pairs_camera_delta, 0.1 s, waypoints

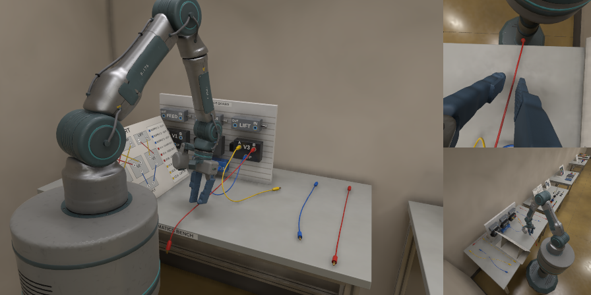R -94 181 1143, -19 98 10, -77 -21 60, 23. Base. Camera 593, 3 -95 -31

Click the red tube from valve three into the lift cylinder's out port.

position x=-4 y=+20 z=+4 rotation rx=+0.3 ry=-0.3 rz=-0.3
